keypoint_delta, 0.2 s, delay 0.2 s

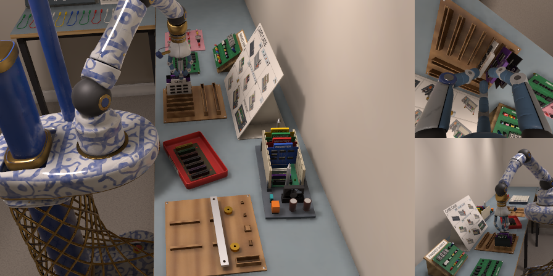R -135 885 1515, -1 100 0, -9 0 100, 20, tips 0 -18 146, 16 9 147, -16 9 147. Base. Camera 1003, -2 63 78, 100 3 0

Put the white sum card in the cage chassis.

R500518500497500520501500480t500507500i493496500m507496500
